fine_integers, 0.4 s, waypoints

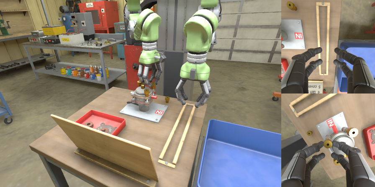R 368 19 957, 0 0 -100, 92 -40 0, 19, tips 18 -17 147, 18 17 147, -18 16 146, -18 -17 146. L 450 221 946, 0 -1 -100, 0 100 -1, 31, tips 19 24 146, 18 -24 146, -18 -24 147, -18 24 146. Base. Camera 973 296 1251, -77 -42 -47, -45 89 -5
36842,1938,95708,26293,17165,43,1854,1807,-1716,14733,1842,1738,14728,-1842,1586,14649,-1842,-1675,14630,44993,22130,94604,-46,31393,-86,3133,1873,2359,14625,1842,-2374,14637,-1842,-2354,14666,-1842,2355,14625,0,0,0

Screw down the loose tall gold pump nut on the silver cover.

35978,2916,95716,30792,6061,4,95,1800,83,13890,1842,-672,13579,-1842,-602,13581,-1842,514,13670,45018,22136,94590,-45,31397,-91,3133,1918,2342,14626,1842,-2337,14635,-1842,-2384,14674,-1842,2338,14633,-2,12,1
